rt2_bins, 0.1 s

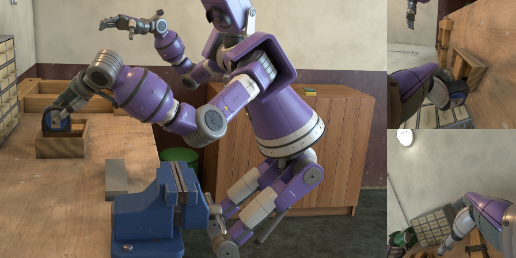R 500 -240 312, 37 86 -35, 89 -22 41, 96, tips 15 -12 123, 21 106 124, 4 106 125, -13 107 122. L 644 332 129, 71 -4 -70, 5 100 0, 27, tips 15 -24 124, 21 -66 125, 4 -65 126, -13 -65 122. Camera 483 1456 438, -16 -94 -29, -99 16 5

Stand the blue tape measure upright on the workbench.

0 128 128 128 128 128 128 0 128 128 128 128 128 128 128 128 128 128 128 128 128 140 119 128 128 128 225 128 128 128 128 128 128 128 128 128 128 128 128
